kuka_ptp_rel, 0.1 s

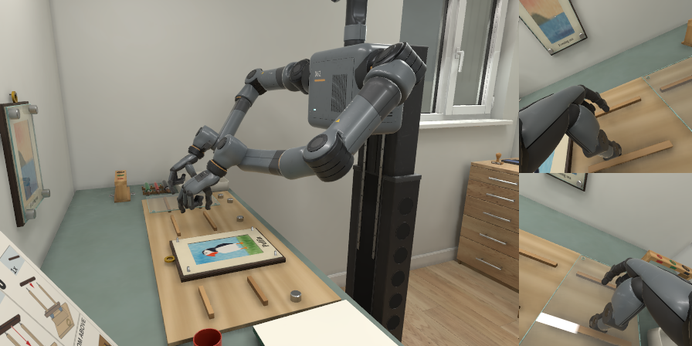R joints 34 89 -79 109 19 -19 97, 519 -355 66, 0 24 -97, 99 -16 -4, 41, tips 17 6 124, 27 83 125, 6 44 73, -13 40 65. L joints 46 17 -77 91 11 -72 100, 525 -124 68, -1 -24 -97, -99 -11 3, 41, tips 17 -5 124, 27 -83 125, 6 -44 73, -13 -40 65. Torso joints 729. Base. Camera 735 886 425, -38 -89 -23, -92 39 0

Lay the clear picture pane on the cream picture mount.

R: PTP_REL {A1 1.18, A2 0.74, A3 -1.76, A4 -2.42, A5 2.24, A6 3.14, A7 -2.02}
R: GRIP(41.0)
R: SET_thumb({thumb_x 0.0, thumb_y -1.8, thumb_z 0.0})
R: SET_index({index_x -0.2, index_y -1.5, index_z 0.0})
L: PTP_REL {A1 1.62, A2 -3.91, A3 -0.48, A4 -4.51, A5 0.54, A6 0.38, A7 0.49}
L: GRIP(41.6)
